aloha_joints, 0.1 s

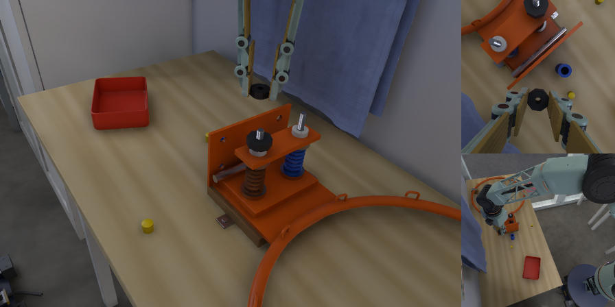R joints -55 52 75 -1 52 -75, 576 769 158, 1 0 -100, -77 -64 -1, 34. Torso joints 160. Camera 1007 358 465, -61 50 -62, 60 80 5
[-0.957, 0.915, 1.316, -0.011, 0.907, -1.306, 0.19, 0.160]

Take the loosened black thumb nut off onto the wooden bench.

[-0.973, 0.926, 1.356, 0.003, 0.858, -0.967, 0.16, 0.160]
